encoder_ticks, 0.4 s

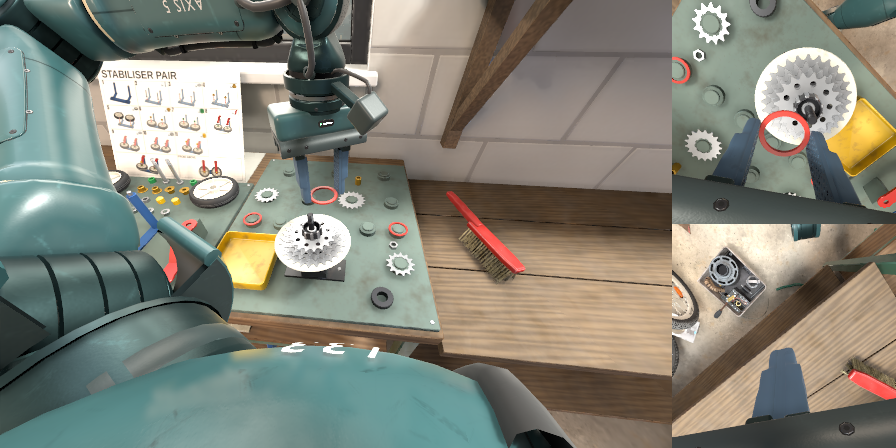R joints 134 62 -109 117 -63 99 -127, 361 -268 194, 0 0 -100, 0 100 0, 0. L joints 137 57 -109 126 -58 93 -58, 320 214 187, 1 0 -100, -83 55 -1, 43. Torso joints 291. Base. Head 33 45. Camera 97 45 391, 59 39 -71, 55 -84 0
3573,2754,809,3375,1332,3180,606,0,3606,2700,812,3481,1389,3111,1387,43,291,0,0,2048,2426,2560

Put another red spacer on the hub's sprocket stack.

3573,2754,809,3375,1331,3180,606,0,3622,2742,810,3548,1398,3112,1415,32,291,0,0,2048,2424,2560
